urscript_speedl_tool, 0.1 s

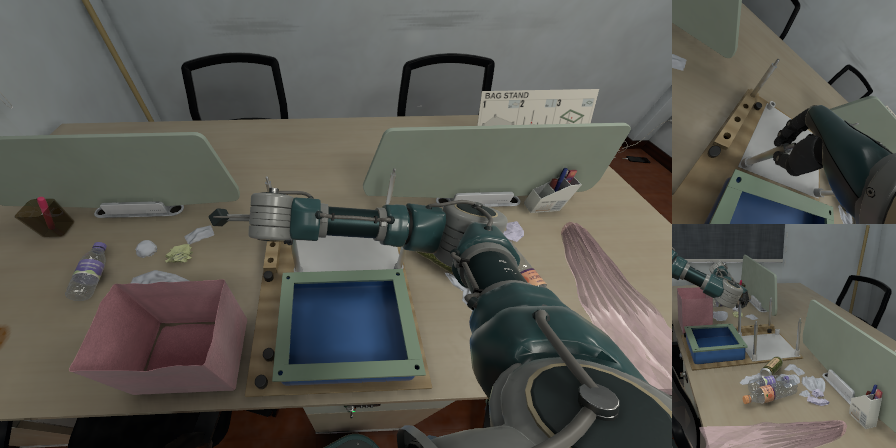R -108 526 420, 2 100 5, 4 -5 100, 8, tips 15 33 124, 23 53 125, 6 60 126, -10 41 62, -21 40 56. Base. Head -24 49. Camera 1468, 0 76 65, 100 0 0

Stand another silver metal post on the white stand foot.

speedl(in_tool([0.003, -0.002, 0.043, 0.00, 0.00, 0.00]), a=5)
rq_move(255)
set_thumb([0.000, 0.000, 0.000])
set_index([0.000, 0.000, 0.000])
set_middle([0.000, 0.000, 0.000])
set_ring([0.000, 0.000, 0.000])
set_little([0.000, 0.000, 0.000])
set_base([0.000, 0.000, 0.00])
set_head([0.00, 0.00])
